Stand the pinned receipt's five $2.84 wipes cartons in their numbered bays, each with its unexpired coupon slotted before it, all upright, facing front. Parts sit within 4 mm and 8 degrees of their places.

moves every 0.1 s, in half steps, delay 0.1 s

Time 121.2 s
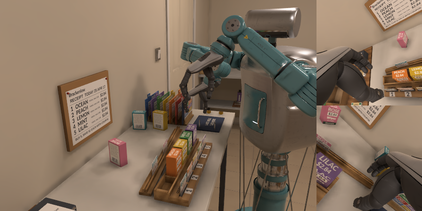C518 R542599539501600499407501536068t515505624i521588625m504588625e543538598 L532555452500600500599500516055t515488624i521419626m504418626e601548416

hold
B495492501
B488480502
B483470502
B484471502
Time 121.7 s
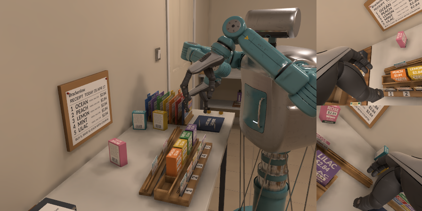C518 R544599542501600499407501536068t515505624i521588625m504588625e544538602 L533556454500600501599500516055t515488624i521419626m504418626e603548420

B490482501
hold
hold
hold
hold
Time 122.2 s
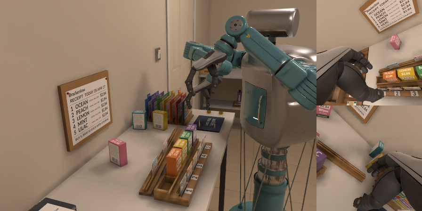C518 R547599551501600499407501536068t515505624i521588625m504588625e547538610 L537555464500600500599500516055t515488624i521419626m504418626e607548428

hold
hold
hold
hold
R499496502
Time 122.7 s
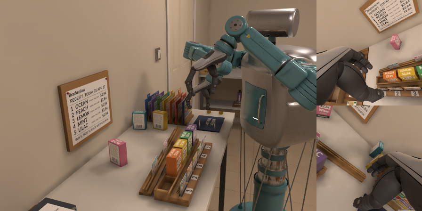C518 R547599551501600499407501536068t515505624i521588625m504588625e547538610 L537555464500600500599500516055t515488624i521419626m504418626e607548428

R494482508e505476511
R488464518e512450521 Le500500500
R480450533e522430540
R473442543502500501500e529420552
R469442546e532432553
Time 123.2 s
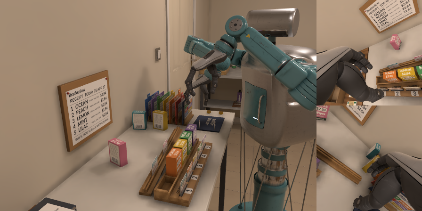C518 R545592555501600499407501536068t515505624i521588625m504588625e549529615 L537555464500600500599500516055t515488624i521419626m504418626e607548428

R472450541e525456553
R478462533
R484472523
R491484513
hold
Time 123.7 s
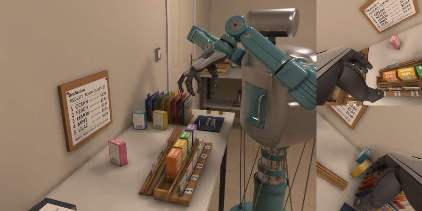C518 R538581565500600500407500536068t515505624i521588625m504588625e555518627 L537555464500600500599500516055t515488624i521419626m504418626e607548428

hold
hold
B500501498
B500503492
B500507482
B500510472
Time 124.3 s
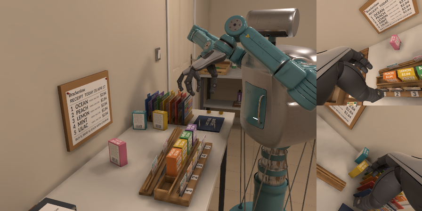C518 R538580566500600500407500537068t515505624i521588625m504588625e556518628 L536555464500600500599500515055t515488624i521419626m504418626e606548428

B501513464
B501516456
B501519448
B501522440
B501524434
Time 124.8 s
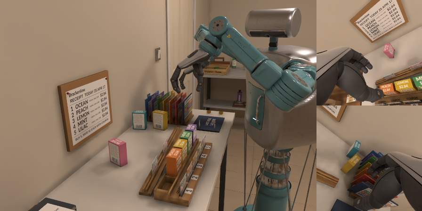C518 R541580574500600500413500550068t515505624i521588625m504588625e568518633 L524555474500600500600500501055t515488624i521419626m504418626e588548428

B502526429
B502527426
B502528422
B502529420
B502529419
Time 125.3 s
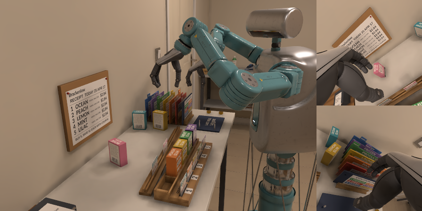C518 R550580588500600500430500571068t515505624i521588625m504588625e592518638 L507555496500600500597500474055t515488624i521419626m504418626e555548435

B502529419
B502529420
B502528423
B502527426
B502525430
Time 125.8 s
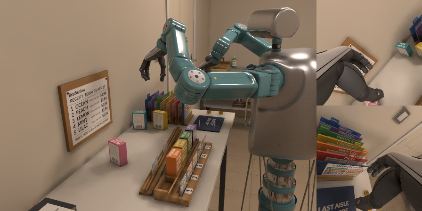C518 R562580599500600500452500588068t515505624i521588625m504588625e618518635 L496555523500600500586500448055t515488624i521419626m504418626e523548453

B502523436
B501521443
B500519450
B500516457
B501512465
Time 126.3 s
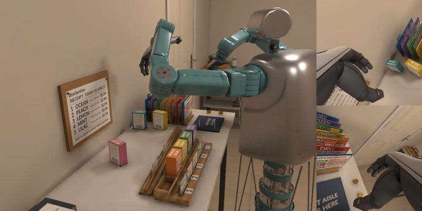C518 R576580607500600500477500597068t515505624i521588625m504588625e638518628 L492555550500600500569500428055t515488624i521419626m504418626e502548472

B501509474
B500506484
hold
hold
hold
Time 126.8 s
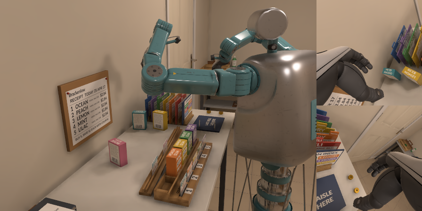C518 R581580608500600500485500599068t515505624i521588625m504588625e644518624 L493555559500600500563500422055t515488624i521419626m504418626e496548481

hold
hold
hold
L478516502500502500500t500504500i500495500m500496500
L455534504500506500500t500507500i500493500m500493500
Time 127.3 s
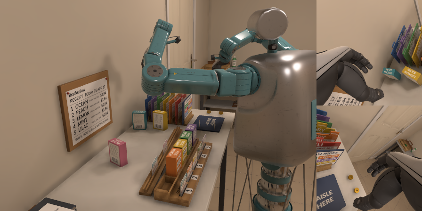C518 R581580608500600500485500599068t515505624i521588625m504588625e644518624 L492556559500600500563500422055t515488624i521419626m504418626e496548481

L434552510500514500500t500506500
L426562517500522500500
L430568526500530500500
L441568533500534500500
L458564543501536502500
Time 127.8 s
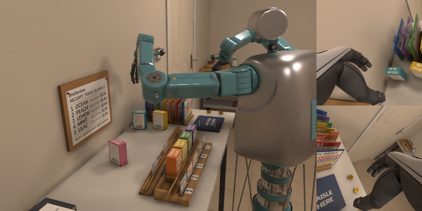C518 R581580608500600500485500599068t515505624i521588625m504588625e644518624 L475570563501600500547499412068t515495625i521412626m504411626e496555478

L477556550502536501500
L492550552502536501500
L502546551500536500500
L506546544500538500500
L506548538501538502500
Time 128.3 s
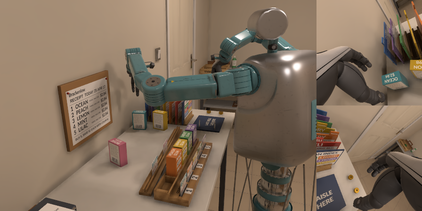C518 R581580608500600500485500599068t515505624i521588625m504588625e644518624 L471584576501600500516500401068t515495625i521412626m504411626e496561488

L504550530501536502500
L505550524500536500500
L502554516500534500500
L501558512500530500500
L502556508501518502500
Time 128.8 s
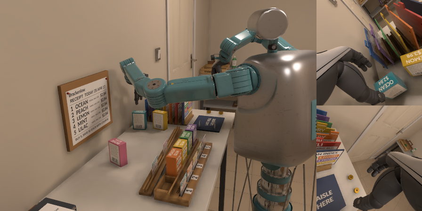C518 R581580608500600500485500599068t515505624i521588625m504588625e644518624 L472598583500600500484500401068t515495625i521412626m504411626e498566498

L501548504e502514501
L500528500
L500508500500500500500
L500500500
hold
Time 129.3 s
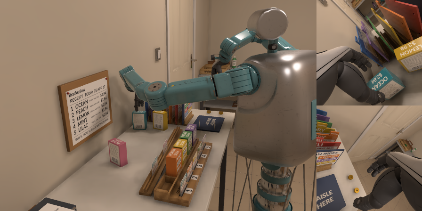C518 R581580608500600500485500599068t515505624i521588625m504588625e644518624 L473606583500600500478500402068t515495625i521412626m504411626e499569500

hold
L500520500500496500500t500495500i500504500m500505500
L501538502500494500500
L501548502t500495500i500504500m500505500
L501544502502498499500t500496500i500504500m500505500
